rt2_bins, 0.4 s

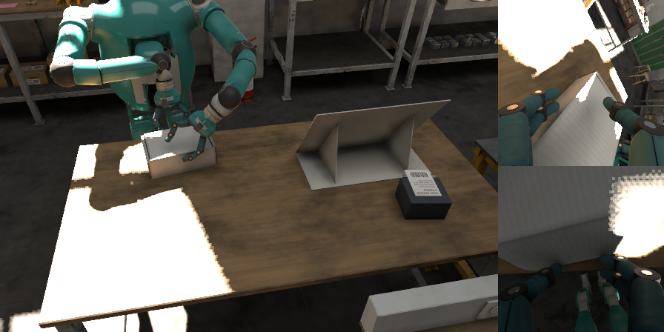R 412 4 51, 25 0 -97, -18 -98 -5, 55, tips 0 -36 145, 12 35 146, -12 35 146. L 609 -10 106, -1 -76 -65, -62 -50 60, 65, tips 0 42 146, 12 -40 147, -12 -40 147. Base. Camera 1629 -130 902, -71 25 -66, 34 94 0

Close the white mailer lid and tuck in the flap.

0 128 128 123 129 137 128 144 128 128 128 128 128 128 128 128 128 128 127 127 128 128 128 123 128 128 128 128 128 128 128 128 128 128 128 128
